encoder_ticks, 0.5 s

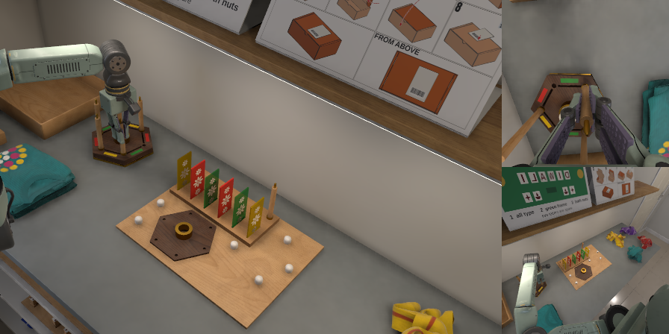R joints -68 109 89 96 71 89 68, 720 157 103, 0 0 -100, -99 12 0, 11. Torso joints 611. Base. Camera -28 -775 1025, 63 41 -66, 61 -79 9
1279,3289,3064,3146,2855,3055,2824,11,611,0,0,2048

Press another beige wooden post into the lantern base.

1281,3277,3078,3151,2867,3043,2821,0,610,0,0,2048
